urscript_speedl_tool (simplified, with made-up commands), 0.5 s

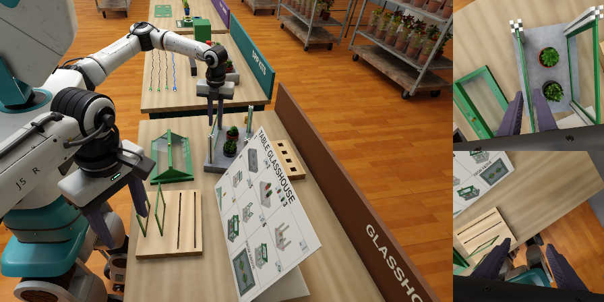R -183 466 307, 0 100 0, -55 0 -84, 72. L -24 610 866, 0 100 0, 99 0 -14, 22. Base. Camera 768, 2 66 75, 100 -3 0

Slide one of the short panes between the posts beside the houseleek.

right: speedl(in_tool([0.000, 0.000, 0.000, 0.00, 0.00, 0.00]), a=5)
right: rq_move(111)
left: speedl(in_tool([-0.087, -0.027, -0.081, 0.00, 0.00, -0.06]), a=5)
left: rq_move(187)
set_base([0.000, 0.000, 0.000])
